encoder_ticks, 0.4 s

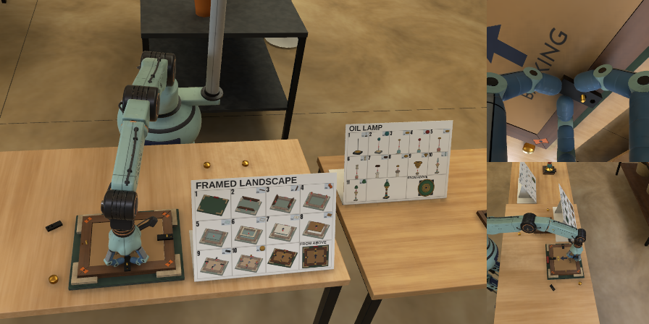R joints 10 60 40 0 76 -10, 646 -123 37, -7 -1 -100, 100 0 -7, 17, tips 0 -16 131, 16 7 132, -15 5 132. Torso joints 266. Base. Camera 1537 -32 1221, -72 18 -67, 17 98 8
2162,2726,2501,2049,2915,1932,17,0,-16,131,16,7,132,-15,5,132,266,0,0,2048

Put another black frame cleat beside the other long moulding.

2162,2726,2501,2049,2915,1933,27,0,-21,131,21,9,133,-20,9,133,266,0,0,2048
